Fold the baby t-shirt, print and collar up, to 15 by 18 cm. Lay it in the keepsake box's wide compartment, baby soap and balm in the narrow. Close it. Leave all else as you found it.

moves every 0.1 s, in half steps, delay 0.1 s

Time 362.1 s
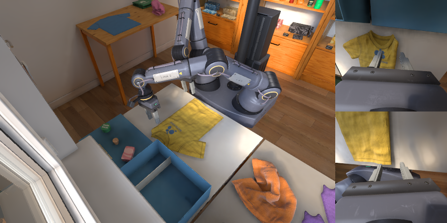C546 R518685465520596480434528569050e522579536 L473681411514598484432521571050e543609422

R480482503509500508500 L545476479509500508500
R480480503507500510500 L556474471509500508500
R479482502506500508500 L569476463510500507500
R476482499507500507500 L580478458510500507500
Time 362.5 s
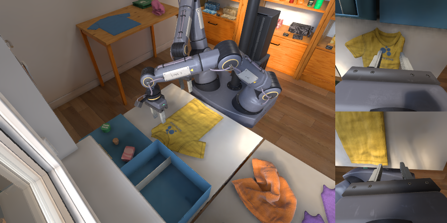C546 R514682465514598485432521570050e522579536 L481677407510599489431514571050e551601418

R474484498509500508500 L583480455509500508500
R473486496509500508500 L584484456509500508500
R473488496509500508500 L583488460509500508500
R473490493507500507500 L577492466507498507500
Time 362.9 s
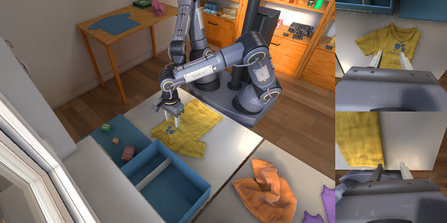C546 R509678465509599490431513571050e521579535 L497673398503600496431505572050e569590410

R474490492506500506500 L573494473504498504500
R474492489504500504500 L569496478
R473492488504500504500 L565498482
R473494485 L563500483
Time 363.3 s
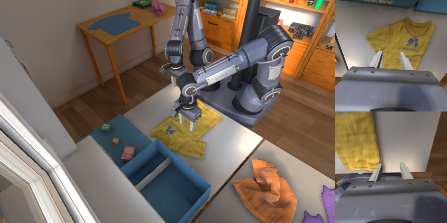C546 R503677463505600495431507572050e518579532 L512672392500600500430500572050e584585407

R471494484501500504500 L563500486
R471494484501500504500 L562500488
R471494484503500503500 L559500490
R470496482503500503500 L556502493
